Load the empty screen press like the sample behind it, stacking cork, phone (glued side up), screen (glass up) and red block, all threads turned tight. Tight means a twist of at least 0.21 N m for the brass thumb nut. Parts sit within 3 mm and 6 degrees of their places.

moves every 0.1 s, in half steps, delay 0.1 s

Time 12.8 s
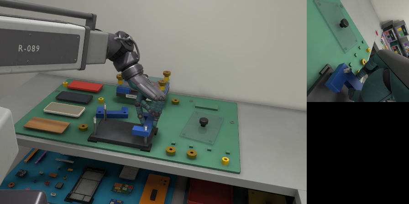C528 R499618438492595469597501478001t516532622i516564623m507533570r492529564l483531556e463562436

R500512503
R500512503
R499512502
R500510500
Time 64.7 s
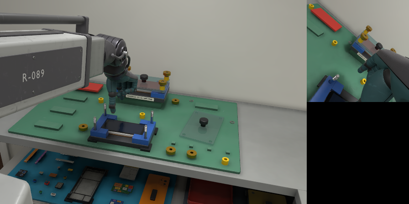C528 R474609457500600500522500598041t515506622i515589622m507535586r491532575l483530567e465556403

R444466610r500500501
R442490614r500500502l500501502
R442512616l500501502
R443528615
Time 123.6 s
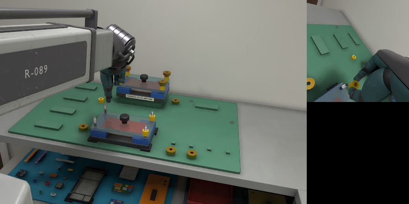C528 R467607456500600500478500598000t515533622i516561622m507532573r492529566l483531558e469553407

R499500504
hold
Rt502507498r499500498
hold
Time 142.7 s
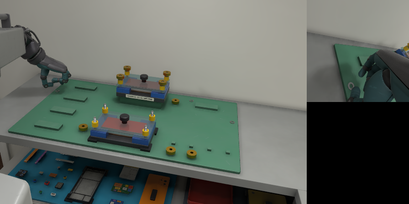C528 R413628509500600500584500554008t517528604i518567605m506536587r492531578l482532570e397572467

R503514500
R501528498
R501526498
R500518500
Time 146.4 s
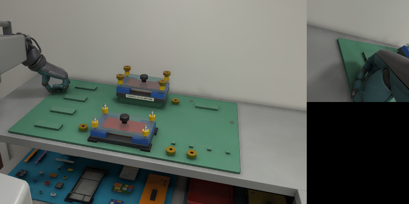C528 R413634509500600500584500554000t517543603i519559604m506536587r492531578l482532570e397577467

hold
Rt500500501
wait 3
Rt500497500i500498499m500500499
Rt501499498i501496497m500498496r500499496l501500497
Ri501496498m500498496l502499496
R502496501t500501499m500498496r500499496
R500488500m500498496r500499496l502499496
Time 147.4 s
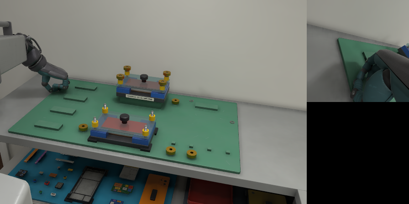C528 R413634509500600500584500554000t518542602i520555602m506535584r492531575l483531567e397577467

R501482498t500502500i500498499m500498496r500499496l501499496
R503482500m500499496r500499496l501499496
R502486501m500499496r500499496l501500497
R502492501m500499496r500499496
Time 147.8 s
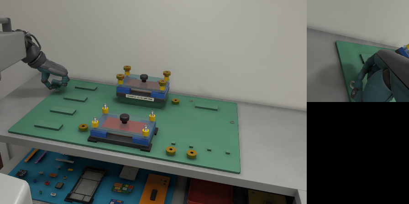C528 R413631509500600500584500554000t518543602i520555602m506533579r492529571l483530562e397575467

Rm500499496r500499496l501501498
Rt500500501i500499500m500500497r500500497l500501499
Rt500500501m500501500l500501501
R500496500t500499500i500501500r499501500l500500502
R500488500t500494501i499505501m500502505r499500503
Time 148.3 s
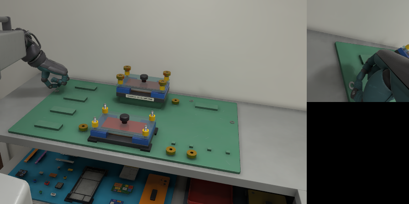C528 R413630509500600500584500554000t518542603i519555603m507532574r492529567l483531559e397574467

R500486500499500502500t499489502i498510502m500502506r500500506l500500506
R502490501t499487501i498511502r500500506l499501510
Rt500491500m500501503r500500505
R502502501m500501503r500501503l500502505
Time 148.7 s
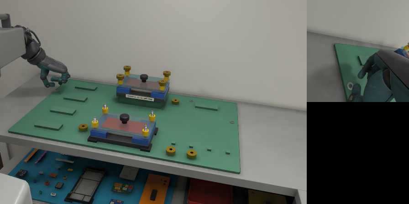C528 R413628509500600500584500554000t517535604i518562604m507534580r492529572l483531564e397572467

R500504500m500501503
Rm500501503r500501501
Rm500501503r499501501
R503500500
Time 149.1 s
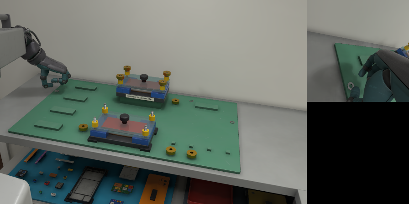C528 R412628509499600500584501554008t518528604i517568605m507536585r492531578l482532570e397572467

Rm500501502
hold
R502502501
R500514500
R498524499
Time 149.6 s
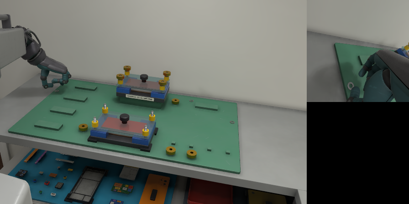C528 R413629509499600500584501554009t518528604i517568605m507537586r491531578l482533570e397572467

R497524500
R500518500
R503512500
R503506500
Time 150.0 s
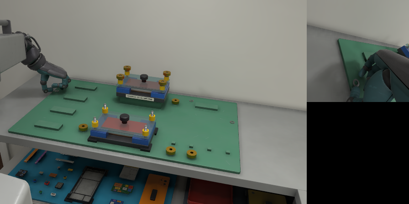C528 R412634508500600500584501554009t518528604i517568605m507537586r491531578l482532570e397576467

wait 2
R500502500i500500501
hold
R502504501i500499501
R502504501
R500504500498500499500
R500504500
hold
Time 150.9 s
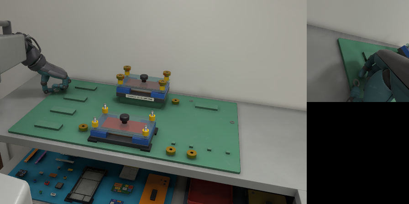C528 R412634508500600500584500554009t518528604i518567605m507537586r491531578l482533570e396577467

hold
Rt500503500i501497500
Rt500505500i501495499
hold
Ri500495499
Rt500502500i500496500
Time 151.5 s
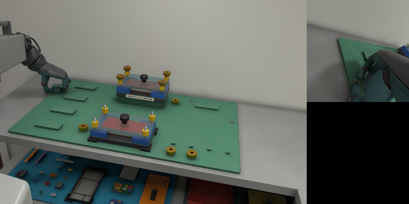C528 R412634508500600500584500554003t518532604i518564604m507537586r491531578l482533570e396577467

Ri501496500
Rt500502500i501496500
Rt500503500i501496499
Rt500503500i500496499
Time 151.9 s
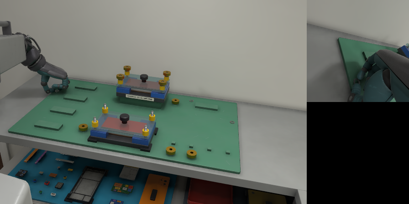C528 R412634508500600499584500554000t518535604i519559604m507537586r491531578l482533570e396577467

Rt500503500i500496499
Rt500500499i500498499m500499500r500500499
Rt501503497i501496497m500498496r500499496l501499497
R502498501l502499496
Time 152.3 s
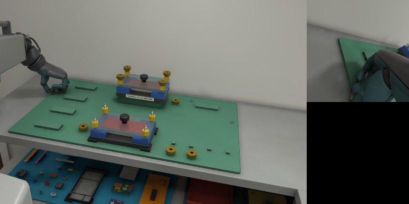C528 R412634508500600499584500554000t517535604i519558604m507536586r491531578l482532570e396577467

R502488501t500504498i501495498m500498496r500499496
R502482501m500498496r500499496l502499496
R501480498m500498496r500499496l501499496
R501486498m500499496r500499496l501499496
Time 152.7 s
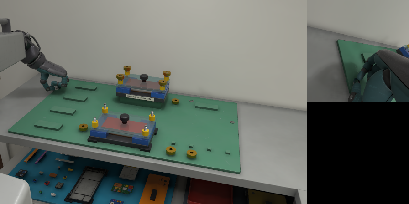C528 R412632508500600499584500554000t518536604i519558604m507534581r491530574l483531565e396575467

R502492501m500499496r500499496l501500497
Rm500499496r500499496l501500498
hold
Rm500500497r500500497l500501499
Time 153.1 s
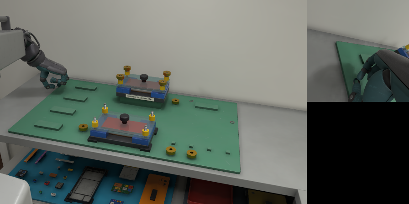C528 R412630508500600499584500554000t518536604i519558604m507532576r492528570l483530560e396574467

R512494489500496500500
R529482472500490500500
R552470452502482501500m500500499r500500497
R572460432502474501500
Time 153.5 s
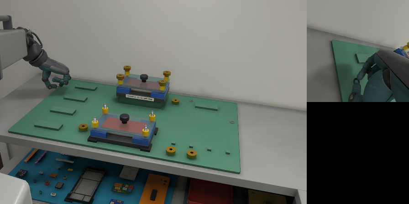C528 R416628505500600499582500558000t518536604i519558604m507532574r492529568l483531559e399572464

R583456419500470500500
R587456414498468499500
R589460415498468499500
R590466414500468500500
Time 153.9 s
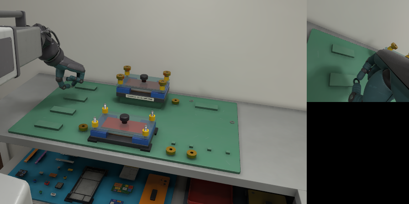C528 R433618488500600500567500575000t518536604i519558604m507532573r492529567l483531559e418564443

R591474412500468500500
R591482412500468500500
R586488418500470500500
R577492426498472499500
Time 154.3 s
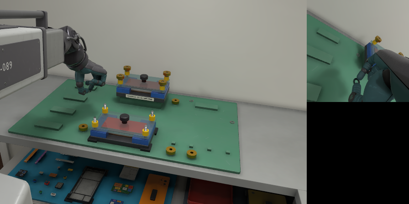C528 R453613469500600501547499588000t518536604i519558604m507532573r492529567l483531559e439558421

R565496440498476499500
R553498451498482499500
R538502465498488499500
R524508478497492500500
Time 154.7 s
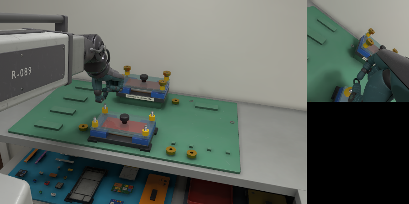C528 R466612456501600500533499594000t518536604i519558604m507532573r492529567l483531559e454556406

R512510492
R504506498500498500500
hold
hold
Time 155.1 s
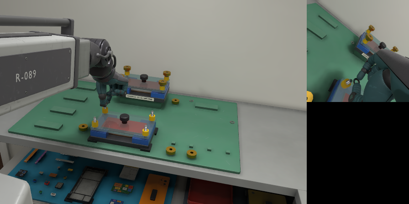C528 R468613454500600500530500595000t518536604i519558604m507532573r492529567l483531559e457557403

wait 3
R496500505
R490502505
R489504504
R492504503
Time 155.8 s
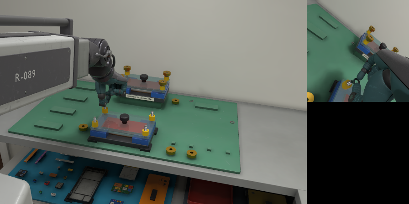C528 R467613455500600500530500595000t518536604i519558604m507532573r492529567l483531559e457557404

R496504505
R499506502
R500508500
R502506501
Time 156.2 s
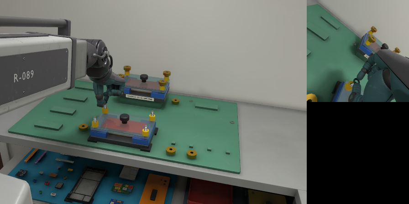C528 R465614455500600500530500595000t518536604i519558604m507532573r492529567l483531559e455558404

R502506501
hold
hold
R502502501
